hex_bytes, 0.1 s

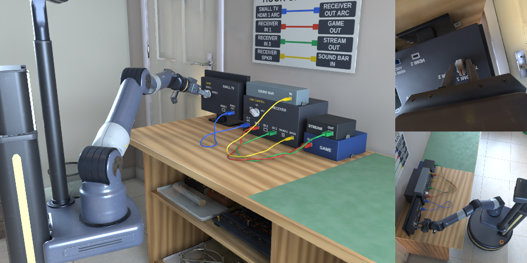R 29 342 1875, 74 42 52, -57 -1 82, 26. Base. Camera 478, 0 27 96, 100 1 0

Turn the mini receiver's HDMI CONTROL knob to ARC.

8027FB7F2800800800C3B800800800
